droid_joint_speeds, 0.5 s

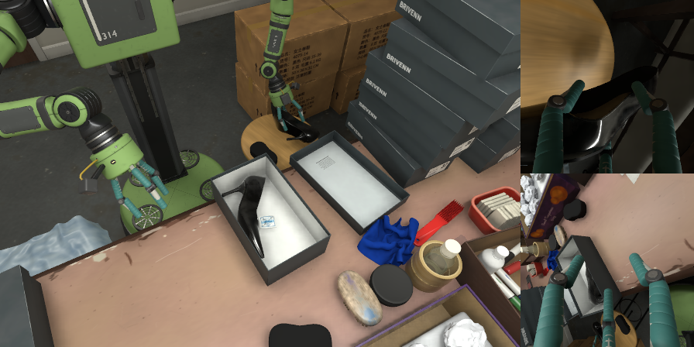R joints 74 42 -74 111 -128 70 77, 576 -95 993, 59 25 -77, -2 -95 -32, 70. L joints -22 77 -60 96 -46 -35 87, 208 491 635, 51 19 -84, 49 74 46, 74. Torso joints 730. Camera 1013 -82 1594, -53 29 -80, 47 88 0

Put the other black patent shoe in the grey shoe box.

[0.00, 0.00, 0.00, 0.00, 0.00, 0.00, 0.00, 0.31, -0.07, 0.33, 0.03, 0.71, -0.02, -0.53, -0.15, 0.44, 0.000]
